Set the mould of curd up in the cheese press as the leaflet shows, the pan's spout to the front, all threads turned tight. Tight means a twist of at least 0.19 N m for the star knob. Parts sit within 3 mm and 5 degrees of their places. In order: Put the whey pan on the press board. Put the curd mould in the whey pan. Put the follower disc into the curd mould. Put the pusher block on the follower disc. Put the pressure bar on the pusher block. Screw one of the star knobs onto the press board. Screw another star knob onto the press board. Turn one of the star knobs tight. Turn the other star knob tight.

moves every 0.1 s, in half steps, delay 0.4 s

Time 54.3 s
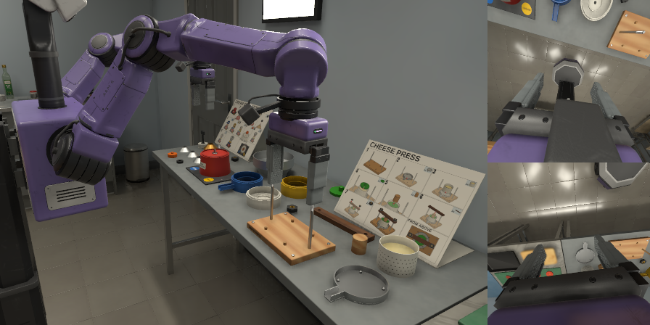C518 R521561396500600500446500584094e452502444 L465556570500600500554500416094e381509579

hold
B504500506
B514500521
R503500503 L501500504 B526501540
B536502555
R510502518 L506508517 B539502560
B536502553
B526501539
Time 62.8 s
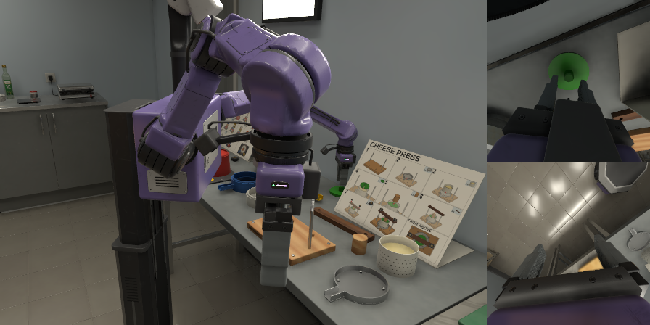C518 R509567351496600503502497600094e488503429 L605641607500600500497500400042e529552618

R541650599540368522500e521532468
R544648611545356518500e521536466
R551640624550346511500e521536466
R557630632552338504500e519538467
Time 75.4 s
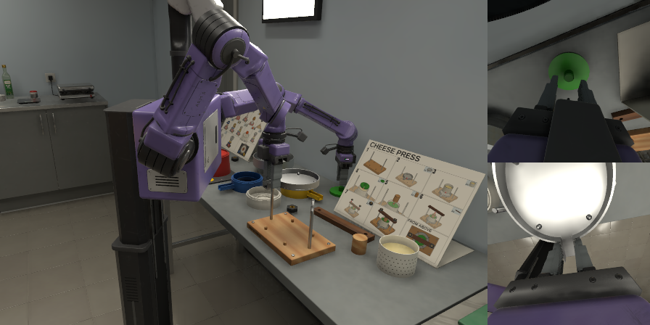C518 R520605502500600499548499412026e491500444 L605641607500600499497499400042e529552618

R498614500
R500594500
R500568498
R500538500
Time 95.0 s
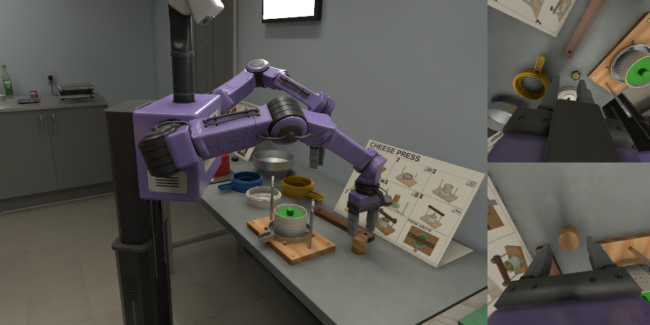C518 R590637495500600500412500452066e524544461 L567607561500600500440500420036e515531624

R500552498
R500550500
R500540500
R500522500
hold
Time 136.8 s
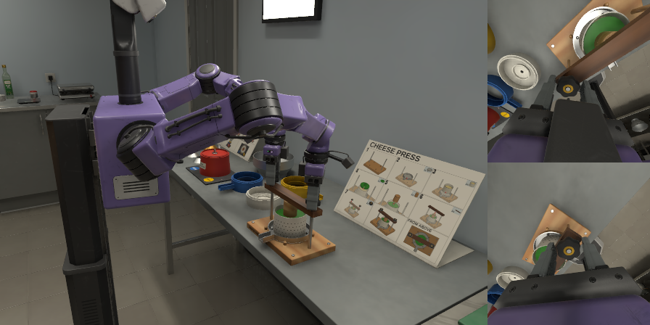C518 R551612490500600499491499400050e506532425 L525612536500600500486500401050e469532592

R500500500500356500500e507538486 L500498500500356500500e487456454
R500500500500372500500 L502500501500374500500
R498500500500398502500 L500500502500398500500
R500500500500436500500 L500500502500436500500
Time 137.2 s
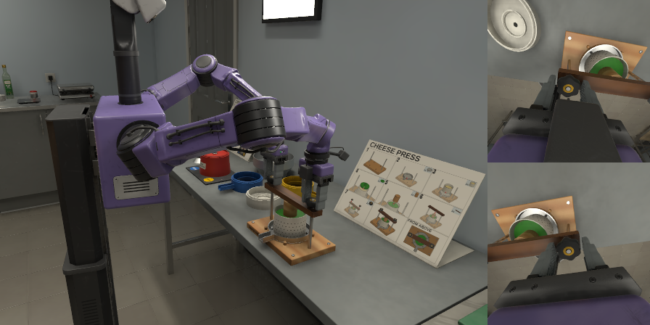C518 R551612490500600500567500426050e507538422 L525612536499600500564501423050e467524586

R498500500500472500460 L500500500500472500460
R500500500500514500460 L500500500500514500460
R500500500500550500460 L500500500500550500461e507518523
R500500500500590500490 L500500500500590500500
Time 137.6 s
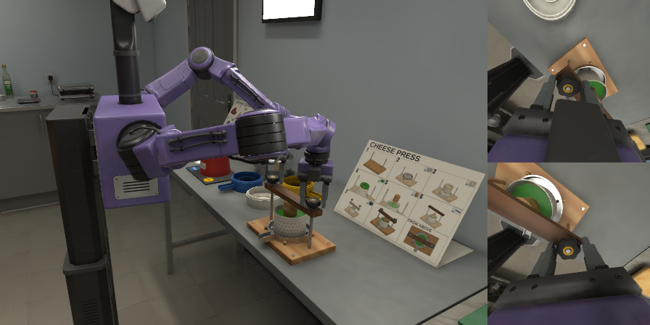C518 R551612490500600499598500480050e508543420 L525612536499600500597501475050e465519579

R500500500500620500490e496474509 L500500500500620500500e513540548
R500500500500640500490 L500500500498640500500
R500500500500648498500 L500500500498646500500
R500500500500648498500e491464516 L500500500498648500500e512550544
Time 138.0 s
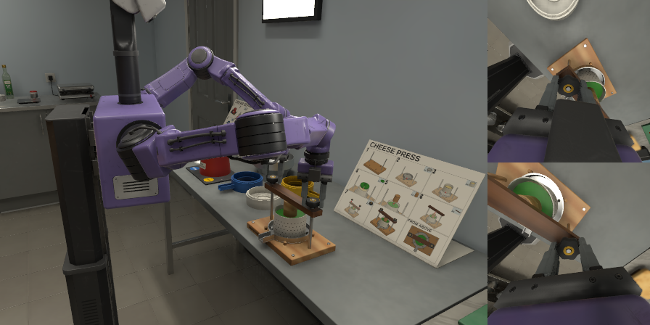C518 R551612490500600500593500463039e508541420 L525612536499600500591501458039e465520581

R502500500500648498500 L500500500498648500500
R502500500500648498500 L500500500498648500500e511556540
R502500500500648498500 L500500500498648500500
R502500500498650499500 L500500500498648500500e512558532
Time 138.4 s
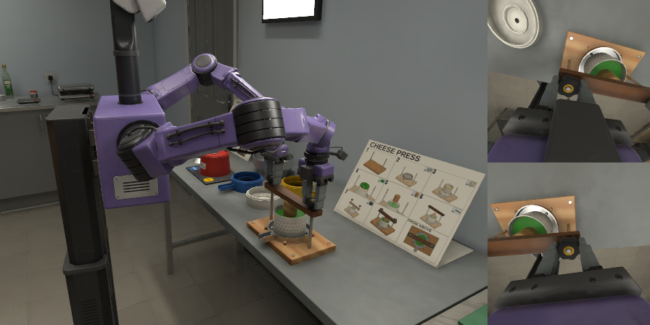C518 R551612490500600500538500408039e507536423 L525612536499600501533501406039e468527589

R502500500498650499500 L500500500499648502500
R502500500498650499500e487456534 L500500500499648502500e508556525
R502500500498648499500 L500500500499648502500
R500500500498648499500 L500500500499648502500e506556519
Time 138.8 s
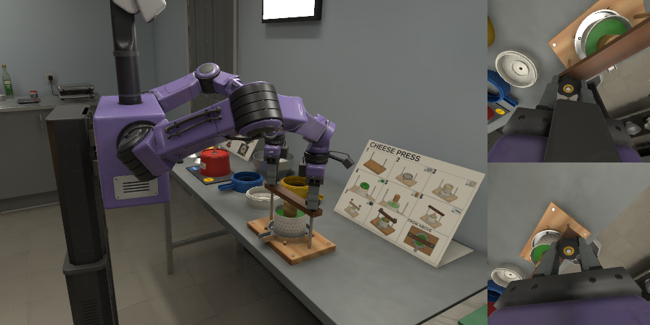C518 R551612490500600500458500409039e505529426 L525612536500600501453501412039e469536594

R500500500498648499500 L500500500499648502500
R500500500498650499500 L500500500499650502500e505554513
R500500500498650500500 L500500500499648502500
R500500500498648500500e478462554 L500500500499648502500e504552507
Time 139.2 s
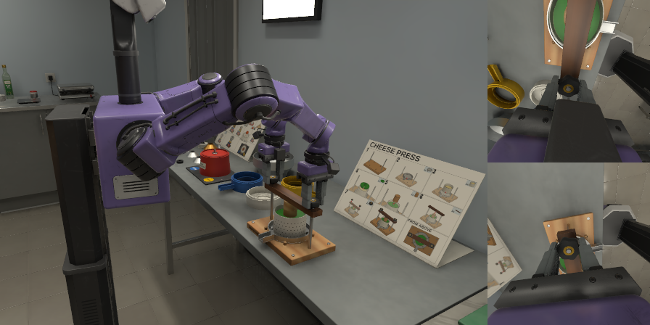C518 R551612491500600500408500461039e503524430 L525612536500600501406500465039e470542597

R500500500500648498500 L500500500499648502500
R500500500498648499500 L500500500499648502500e503554503
R500500500498648499500 L500500500499650502500
R500500500498648499500 L500500500499650502500e505552495
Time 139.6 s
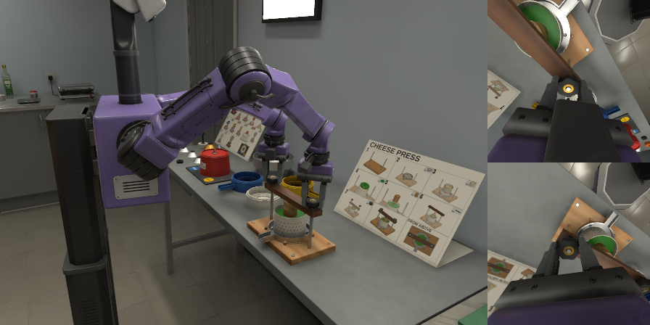C518 R551612491500600500414500551039e499515440 L525613536500600501416500555039e471552600

R500500500498646499500 L500500500500646502500
R500500500498628499500 L500500500500628500500e501544496
R500500500498602499500 L500500500500602500500
R500500500498564500500 L500500500500564500500
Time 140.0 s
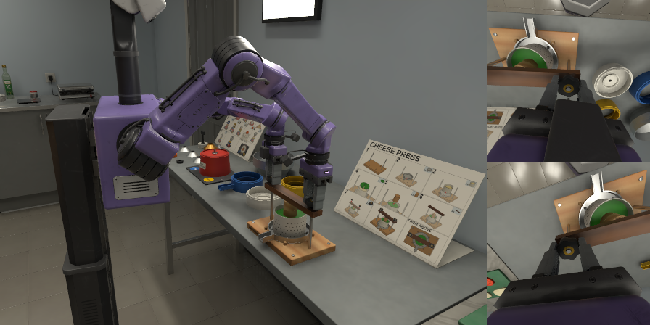C518 R551612490500600500480500598039e495510450 L525613536500600500485500599039e472560601

hold
R500500500498512500500 L500500500500512500500
hold
hold
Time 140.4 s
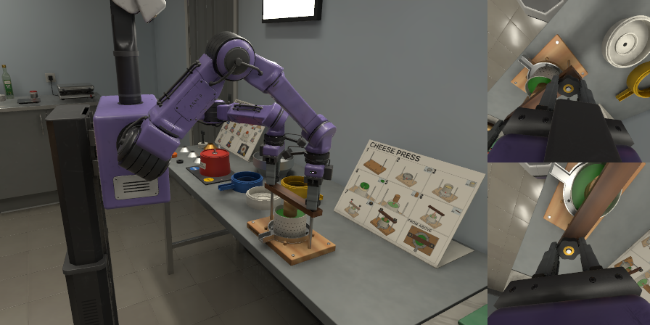C518 R551613490500600500541500591039e491507459 L525613536500600500545500589039e472566600

hold
R500500500498474500511 L500500500500476500511
R500500500500446500500e512506471 L500500500500446500500e500486502
R500500500500406500500 L500500500500408500500
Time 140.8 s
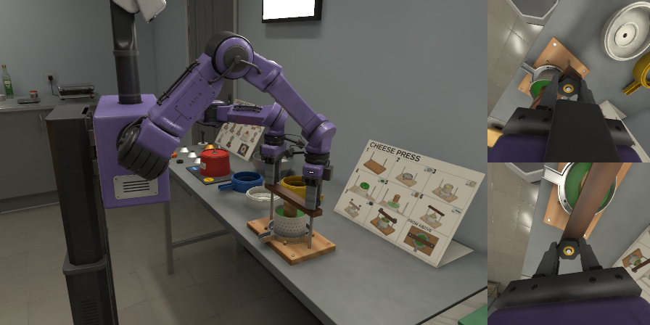C518 R551613490500600500546500589039e491507460 L525613536500600500550500587039e472566600

R500500498500380500500 L500500500500380500500e499466504
R500500498500362500500 L500500500500362500500
R500500500500354500500 L500500500500354500500e497454503
R500500500500352500500 L500500500502352500500
R500500500500352500500 L498500500502352501500e497452497
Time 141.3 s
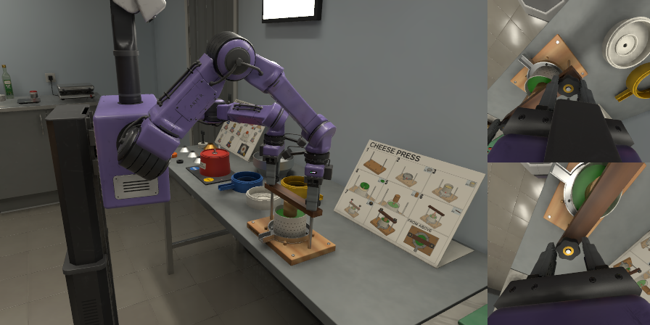C518 R551613491500600500524500597050e493508456 L525613536500600500529500596039e472564600

R500498500500352500500e529536438 L500498500502352501500
R500500500500352500500 L500498500500352500500
R500500500500352500500 L500500500500352500500e496454493
R502500500500352500500 L500500500500352500500
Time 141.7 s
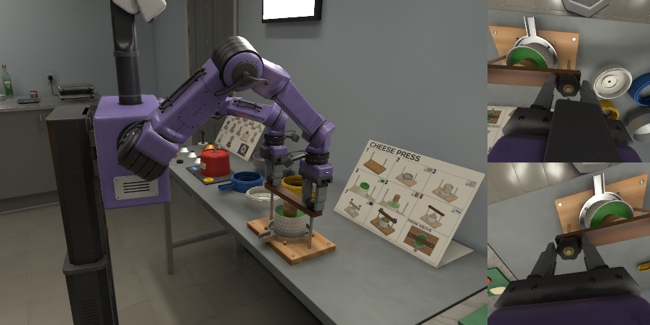C518 R551613491500600500448500585050e496512446 L525613536500600500453500588050e471557600

R500500500500352500500e520548454 L500500500502352500500e495454487
R500500500500352500500 L500498500502352500500
R500500500500352500500 L500498500502352500500e494452481
R500498500500352500500 L500498500500352500500
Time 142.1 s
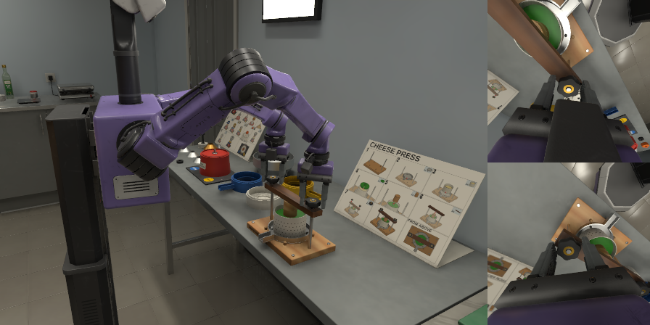C518 R551613490500600500400500508050e501519434 L525613536499600500401499514050e471547599

R500500500500352500500e515546468 L500500500500350500500e493452477
R500500500500352500500 L500500500500350500500
R500500500500352500500 L498500500500352500500e491452471
R500500500500352500500 L500498500500352500500
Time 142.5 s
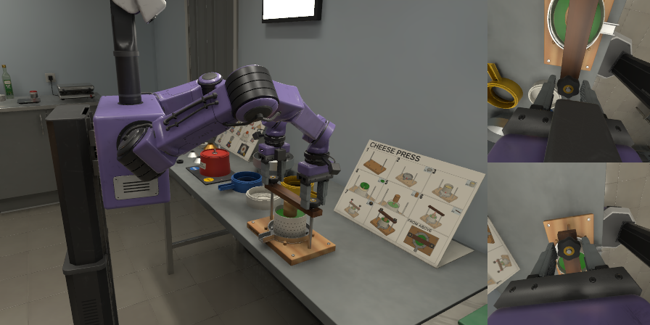C518 R551613490500600500427500432050e504527428 L525613536500600500423500437050e470539596

R500500500500352502500e510544479 L498498500500352500500e490454465
R500500500500352502500 L500498500502352500500
R500500500500352502500 L500500502502352500500e488456458
R500500500500356500500 L500500500500356500500
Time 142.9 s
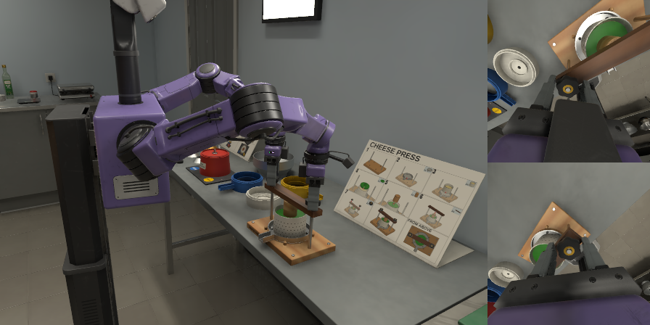C518 R551613490500600500501500400050e506534424 L525613536499600500495500400050e468530591

R500500500500374500500 L500498500500374500500
R500500500500398500500 L500498500500398500500e490472465
R500500500500434500500 L500498502500434500500
R500500500500470500460 L500500502500470500460
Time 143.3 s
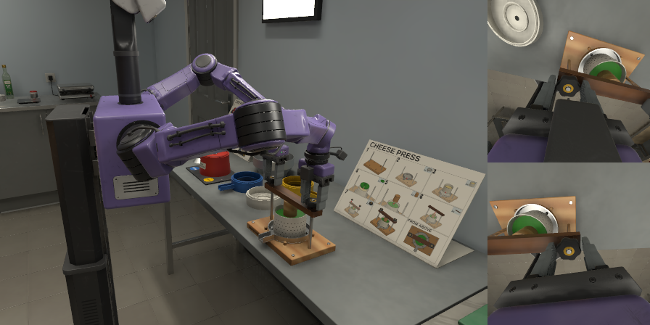C518 R551612490500600499575500433050e508540421 L525613536500600501571501429050e466523584

R498500500500514500460 L500500500500514500460
R500498500500550500460e498494500 L500500500500552500460
R500500500500590500500 L500500500500592500500
R500500500500620500500 L500500500498620500500e512538544
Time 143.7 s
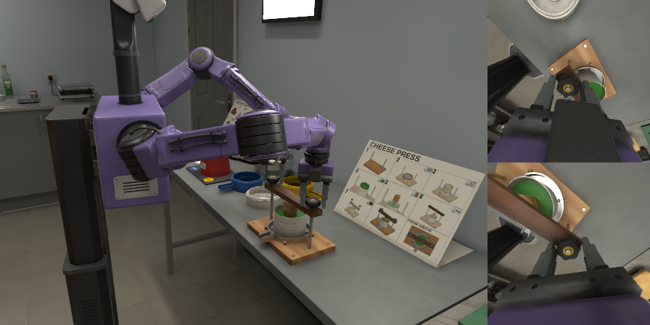C518 R551613490500600499598500482050e508543420 L525613536499600500597501477048e465519580

R500500500500640498500 L500502500498638500500
R500500500500646498500 L500502500498644500500e516552550
R500500500500648498500e493464516 L500502500498648500500
R500500500500648498500 L500502500498648500500
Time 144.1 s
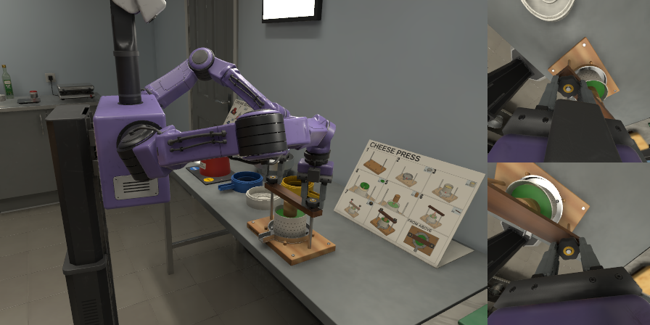C518 R551613490500600499589500455040e508541421 L525613536499600500586501449040e466522583

R502500500500650498500 L500502500498648500500e512554536
R502500500498650499500 L500502500498648500500
R502500500498650499500 L500502500498648500500e509554531
R502500500498648499500 L500502500499648502500e508556527
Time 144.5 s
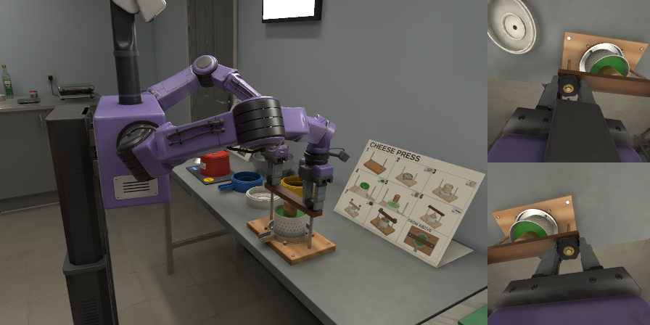C518 R551613490500600500529500404040e506535423 L525613536500600501523501403040e468530591

R500500500498648499500 L500502500499648502500
R500500500498648500500e485458534 L500502500499648502500e507556521
R500500500498648500500 L500502500499648502500
R500500500500648500500 L500502500499648502500e508558515
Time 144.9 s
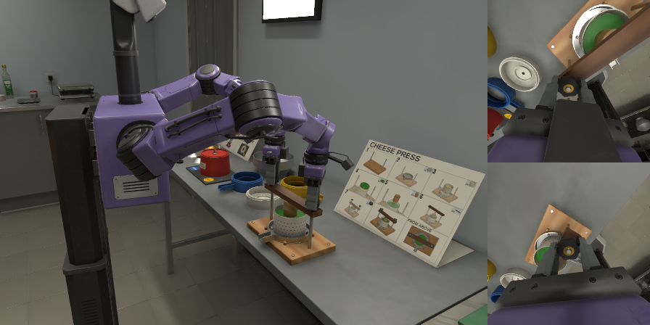C518 R551613490500600500448500415040e505528427 L525613536500600501444501417040e470538596

R500500500498648500500 L500502500499648502500
R500500500498650500500 L500502500499648502500e506556509
R500500500498650500500e478460554 L500502500499648502500
R500500500498650499500 L500502500499650502500
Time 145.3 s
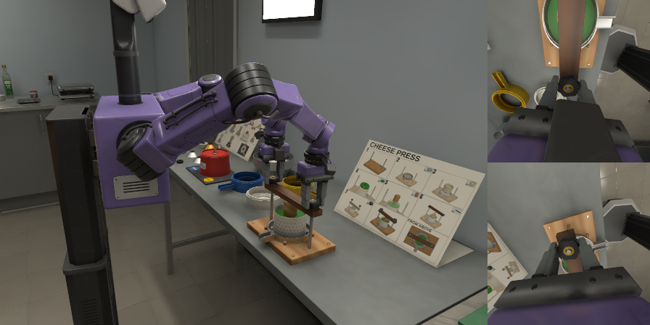C518 R551613491500600500402500480040e502521433 L525613536500600501401500486040e471546599

R500500500498648499500 L500502500499650502500e501548504
R500500500498648499500 L500502500498648500500
R500500500498648499500e479480550 L500502500498648500500e502550500
R500500500498644499500e474476566 L500502500498644500500
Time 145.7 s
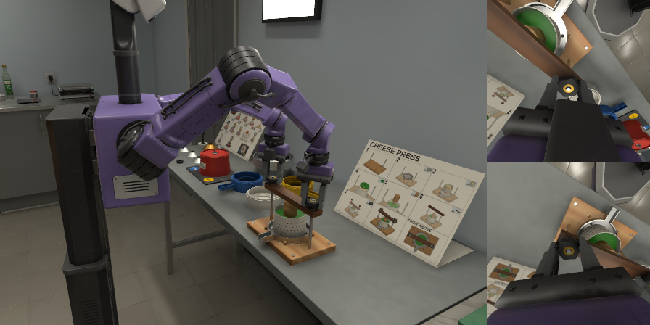C518 R551613491500600500420500560040e498514442 L525613536500600500423500563040e471555600

R500500500500628500500 L500502500498628500500
R500500500498602499500 L500502500498604500500e501534496
R500498500498566500500 L500502500498566500500
hold
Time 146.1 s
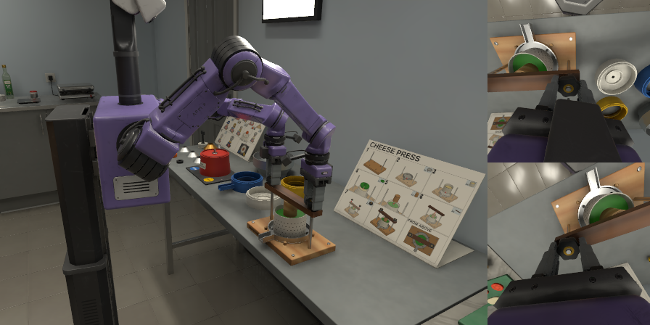C518 R551613490500600500490500600040e495510451 L525613536499600500495500600039e472562600

hold
hold
hold
hold
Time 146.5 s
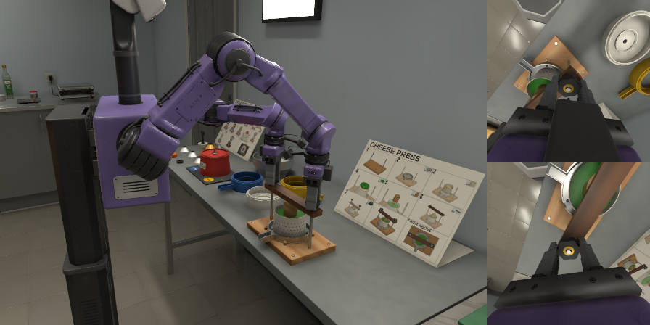C518 R551613490500600500544500590040e492508458 L525613536499600501548500588039e472566600

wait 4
R500496500500474500510 L500502500500478500511
R500496500500446500500 L500502500500450500500e499490502
R500498500500408500500 L500500500500414500500
R500502500498380500500 L500498498500388500500e499468504
R500502498500362500500 L500498498500372500500
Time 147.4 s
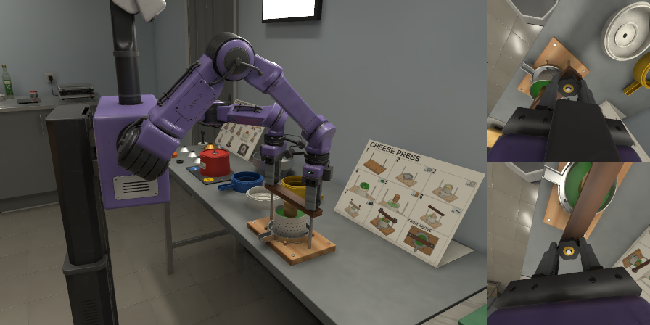C518 R551613490500600500546500589042e492508458 L525613536499600501550500587039e472566600

R500500500500354500500 L498500499500366500500e499460502
R500498500500352502500 L500498500500364500500
R500500500500352500500 L500500500500364500500e496458501
R500500500500352500500 L500500500502362500500
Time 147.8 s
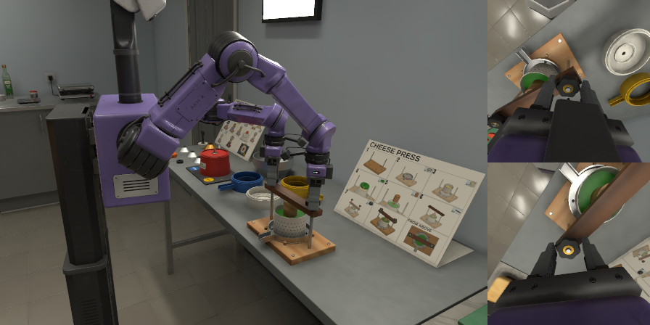C518 R551613491500600500497500600050e495509451 L525613536499600500505500600050e472562600

R500500500500354500500e525542441 L500500500502362500500e499458494
R500500500500354500500 L500498500502362500500
R500500500500352500500 L500498500500364500500e496458493
R500500500500352500500 L500500500500364500500
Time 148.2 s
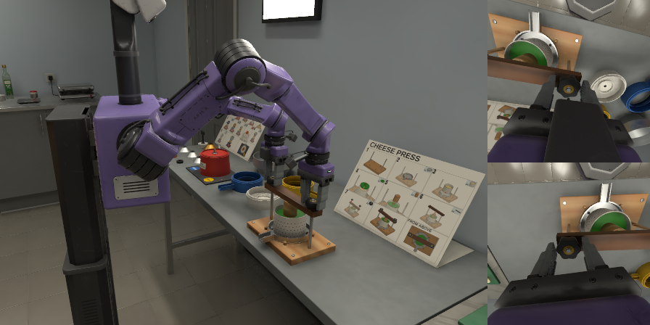C518 R551613491500600500424500565050e499515441 L525613536499600500435500576050e471554600

R500500500500352500500 L498500500500364500500e495458489
R500500500500352500500 L500500502500362500500
R500500500500352502500e517548465 L500498500500362500500e494456485
R500500500500352502500 L500498500500362500500
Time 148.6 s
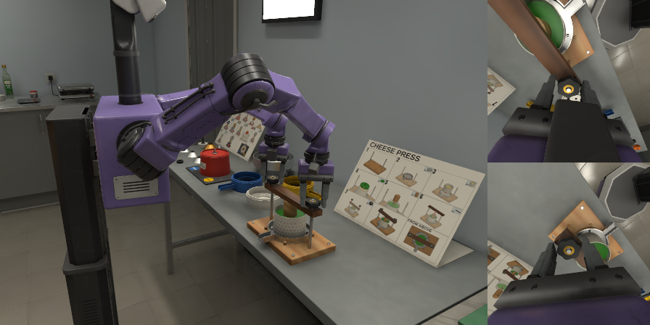C518 R551613491500600500400500499050e502520434 L526613536500600500402500518050e471549599

R500500500500352500500 L500498500500366502500e495456479
R500500500500352500500 L500500500500382502500
R498500500500352500500e511546477 L500500500500406500500
R500500500500352500500 L500500502502440500500
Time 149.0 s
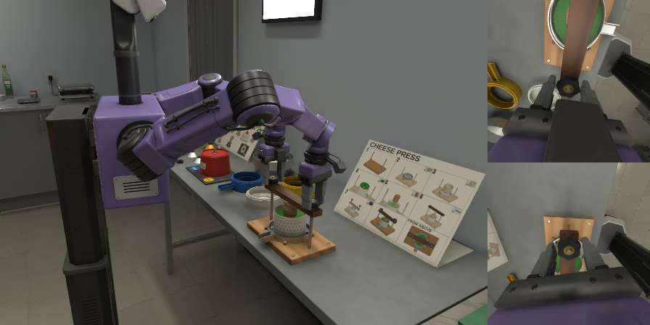C518 R551613491500600500442500419050e505529427 L525613536500600500422500437050e470539596

R500500498500352500500 L499500502500474500460
R500500500500352502500 L500500500500514500460
R500500500500356502500 L500500500500548500460e503520512
R500500502500374502500 L500500500500584500490
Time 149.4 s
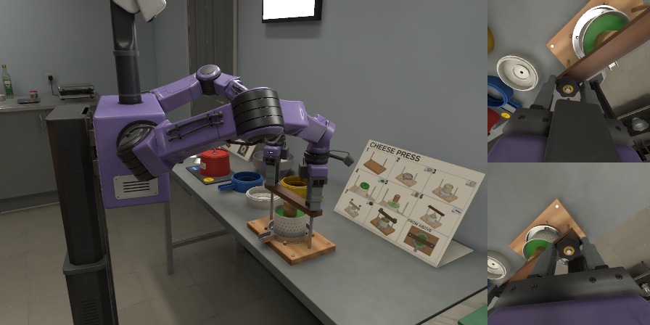C518 R551613491500600499521499402050e507536423 L525613536499600500475500403050e469534593

R500500500500398500500 L498500500498610500490e507544523
R500500498500436500500 L498500500498628500490
R498500500500470500460 L498500500498636500500e507552523
R498498500500514500460 L500500500498638500500
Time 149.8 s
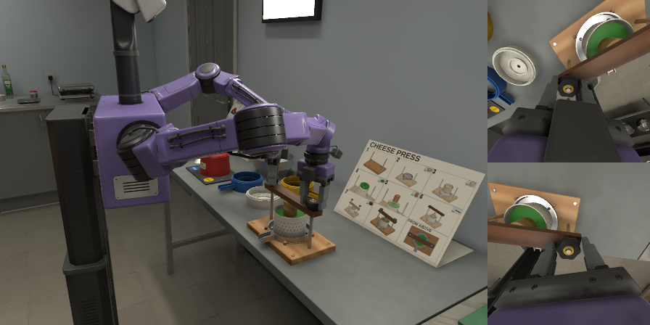C518 R551613491500600499586500449050e508542421 L526613536499600500469500405040e469535594

R498500500500550500460e499494502 L500500500498636500500e506552517
R500500500500590498490 L500500500498636500500
R500500500500620498490 L500500500499636502500e503550514
R500500500500638498490 L500500500499638502500
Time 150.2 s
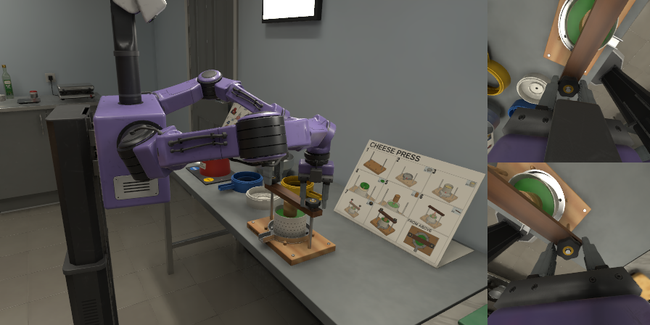C518 R551613490500600499598500482040e508543420 L525613536500600501415500448040e470543597

R500500500500646498500e495466513 L500500500499638502500e504550507
R500500500500648498500 L500500500499638502500
R500500500500648498500 L500500500499638502500e503550503
R500500500498648499500 L500500500498638500500
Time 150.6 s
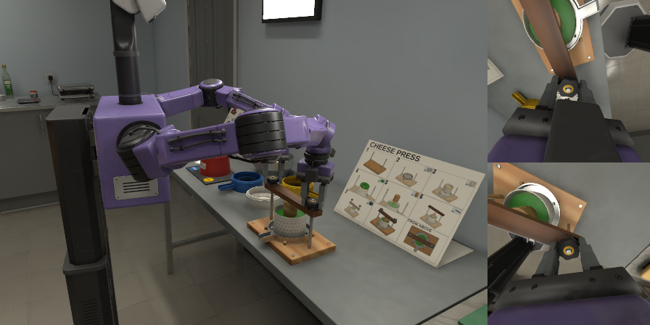C518 R551613490500600500578500438040e507539421 L525613536500600500402500521040e471550600

R500500500498648499500 L500500500498638500500e504544499
R500500500498650500500 L500500500498636500500e500544500
R500500500498650500500 L500500500498634500500
R500500500498648500500e487458532 L500500500498618500500e501540496
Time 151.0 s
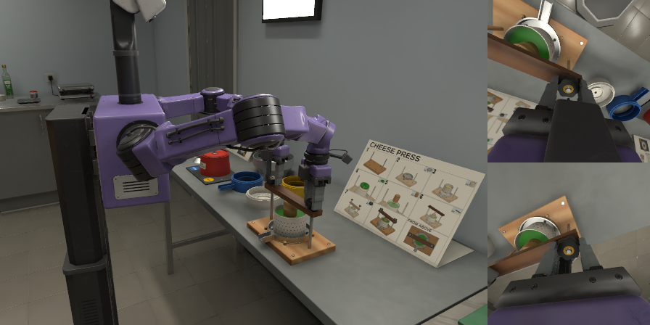C518 R551613490500600500508500400040e506533424 L525613536499600500445499583040e472558600

R500500500498648500500 L500500500498596500500
R500500500498648500500 L500500500498560500500
R500500500498648500500e482456545
R500500500498648500500
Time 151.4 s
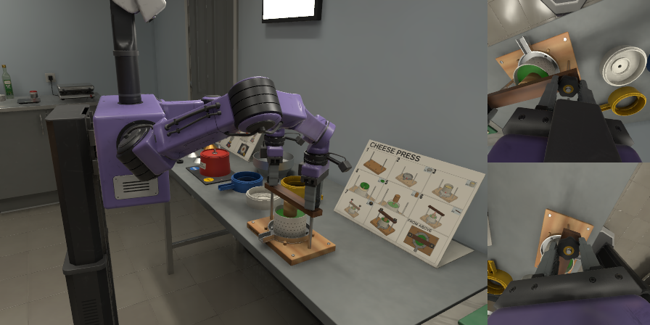C518 R551613490500600500431500427040e504526428 L525613536499600500518500598040e472564600

R500500500498648500500
R500500500498650500500e478460554
R500500500498650500500
R500500500498648500500
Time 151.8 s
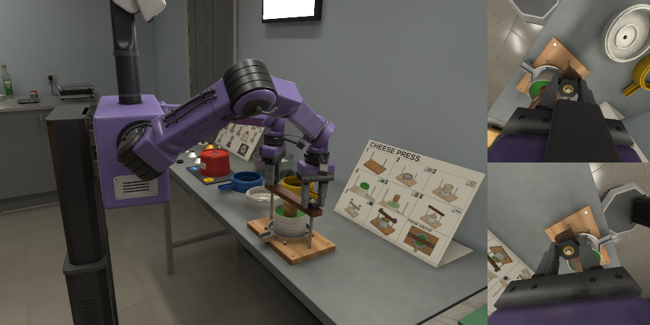C518 R551613491500600500400500502040e501519435 L525613536500600501549500587040e472567600

R500500500500648500500
R500500500500648498500e474472564
R500500500500644498500
R500500500500628498500
